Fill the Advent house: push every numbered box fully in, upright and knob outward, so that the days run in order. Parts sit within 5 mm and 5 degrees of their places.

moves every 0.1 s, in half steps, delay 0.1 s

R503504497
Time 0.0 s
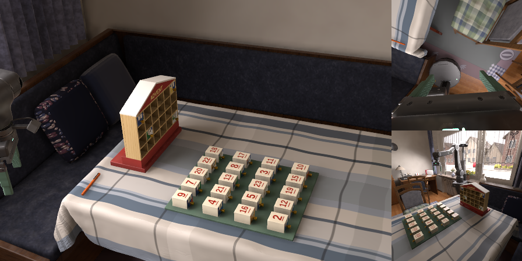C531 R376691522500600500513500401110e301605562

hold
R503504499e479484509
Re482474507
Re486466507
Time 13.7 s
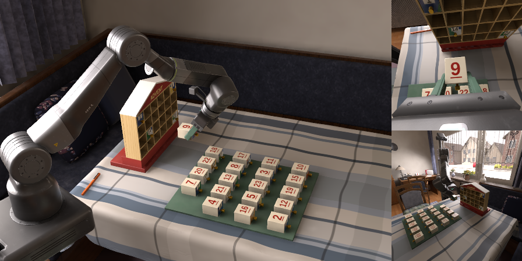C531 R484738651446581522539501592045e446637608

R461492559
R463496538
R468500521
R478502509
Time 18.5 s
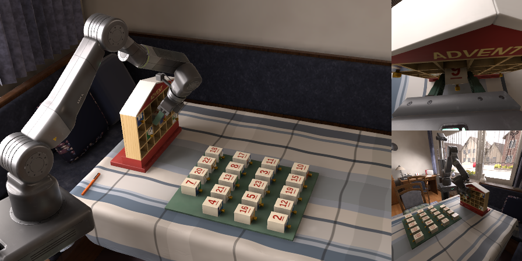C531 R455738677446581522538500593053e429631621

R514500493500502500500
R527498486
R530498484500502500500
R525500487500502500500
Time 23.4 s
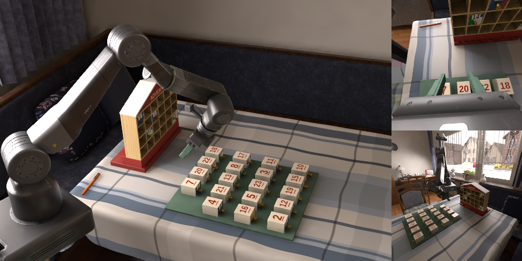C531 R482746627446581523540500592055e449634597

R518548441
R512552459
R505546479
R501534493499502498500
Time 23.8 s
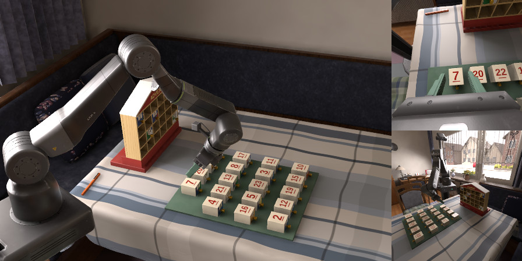C531 R487755614446581523540500592055e456640591

R497522499
R497514499
R498508501
hold
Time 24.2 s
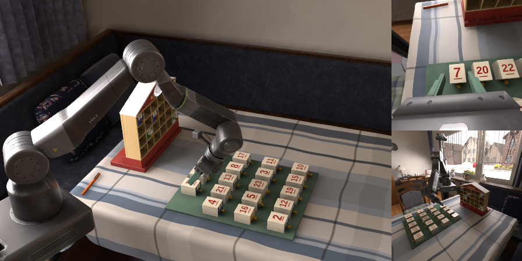C531 R487761613447581523540500591055e458643591

hold
hold
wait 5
R498516501500498500500
R498534501500496500500
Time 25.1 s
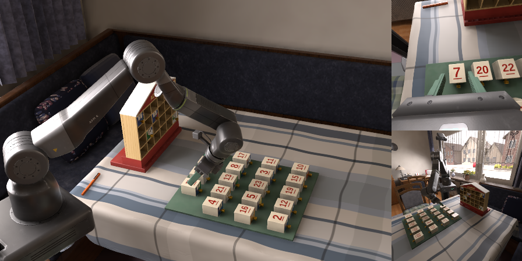C531 R487761613447581523540500591055e458643592

R498546501
R498550501
R498542501
R497528499
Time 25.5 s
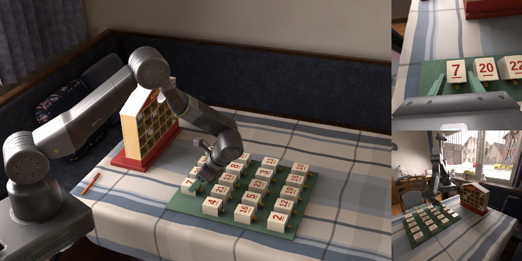C531 R488770613446581522539500592055e461650593

R497514499
hold
hold
R498500501502500499496
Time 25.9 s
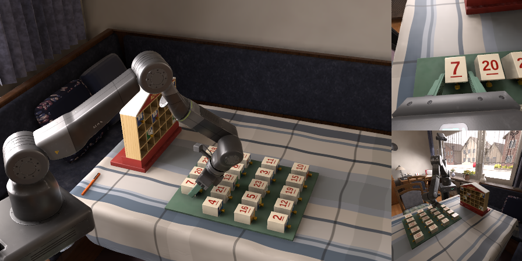C531 R487774613446581522539500592055e463652594

hold
R497500499500500500500
hold
R498500501
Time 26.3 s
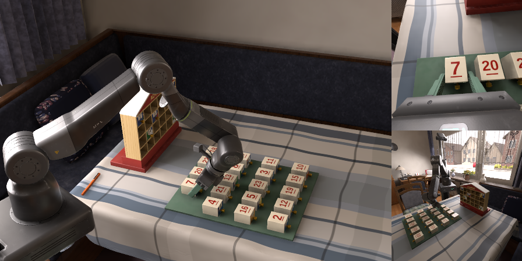C531 R487774613446581523539500592051e463652594

R498500501500500500496
hold
R497500499500500500496
hold
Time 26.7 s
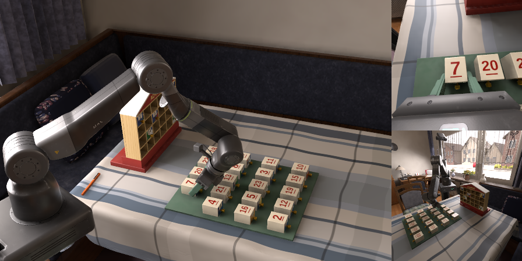C531 R487774613446581523539500592045e463652594

hold
hold
R498502501499500498496
hold
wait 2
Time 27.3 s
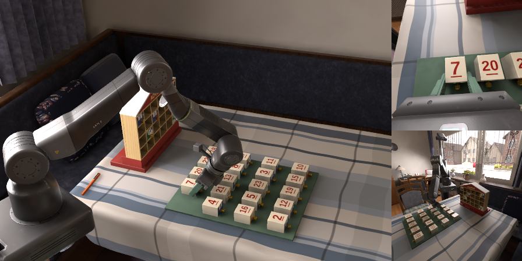C531 R487774613447582522539500592045e463652594

R497480499
R498458501500500500500
R495436503
R491424509
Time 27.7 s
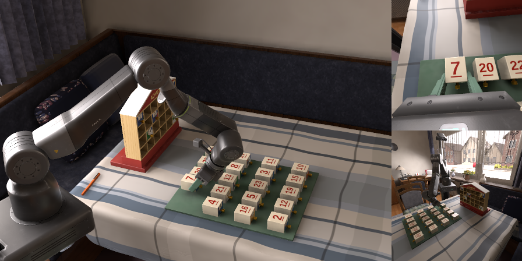C531 R488769613447582523539500592045e461649593

R480422526
R469428544
R459436560
R451444569
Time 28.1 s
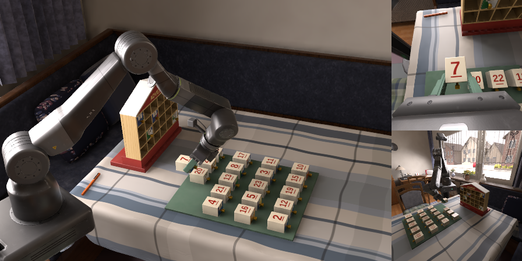C531 R483751620447582522539500592045e453637594

R445452575
R442460574500502500500
R437468569
R436476563
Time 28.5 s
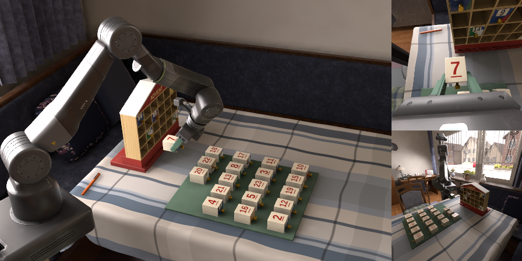C531 R471741636447582522539500592045e442628600

R440484550
R446490535
R458496522
R469500514
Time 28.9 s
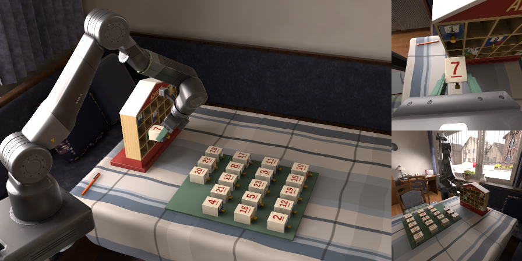C531 R459738646447582522539500592045e433623605

R479500507
R486500503
hold
R497502499
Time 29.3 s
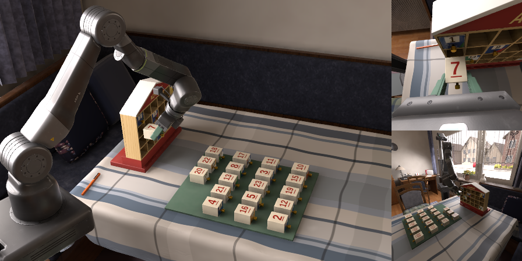C531 R455738648447582523539500592045e430621606

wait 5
R499502498
hold
hold
hold
R487500505
R475500509503500501500
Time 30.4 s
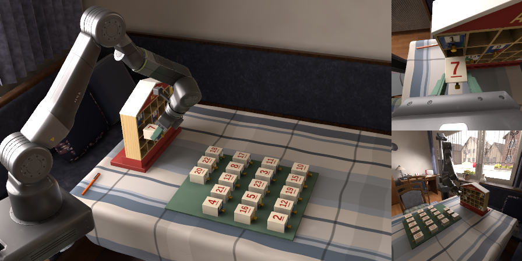C531 R455738648447582523539500592045e430621606

R473500510
R479502507
R487502505
hold
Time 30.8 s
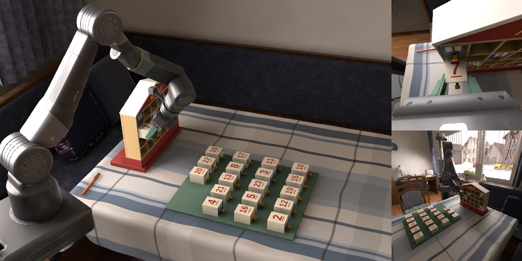C531 R450738650447581523539499592045e428620607

hold
R499500498
R497500499
R487500505
R475500509
R472500511
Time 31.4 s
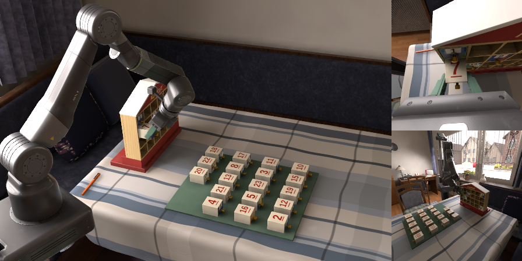C531 R449738651447581523539499592045e427620607

R475502509500500500510
R485502506500500500508
hold
R497500499
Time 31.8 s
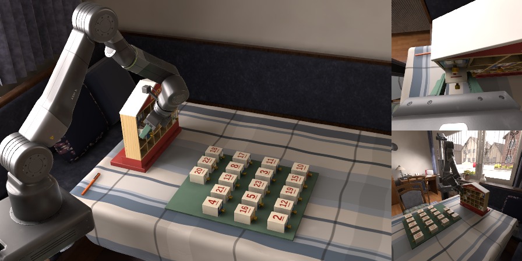C531 R445738652447582523539499592055e424619608

R501502497
R514502493
R527502486
R528500485
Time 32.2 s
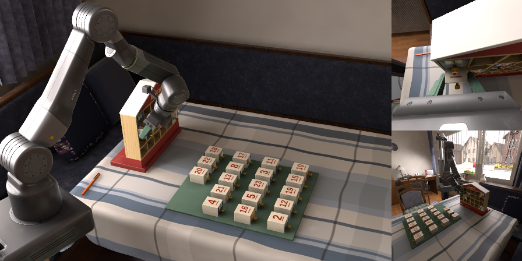C531 R446738652447581523539499592053e425619608

R523500488
R512502493
R503502496
hold
